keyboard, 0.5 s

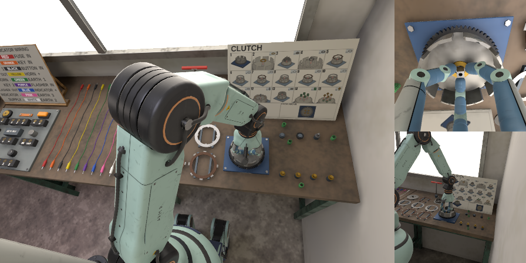R 51 759 320, 0 100 -1, -75 0 66, 18, tips 0 -16 147, 15 9 147, -15 9 147. Base. Camera 810, -16 87 47, 98 18 0

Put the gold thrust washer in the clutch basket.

> f1 z10 thumb 0 -16 4 index 15 9 6 middle -16 9 6
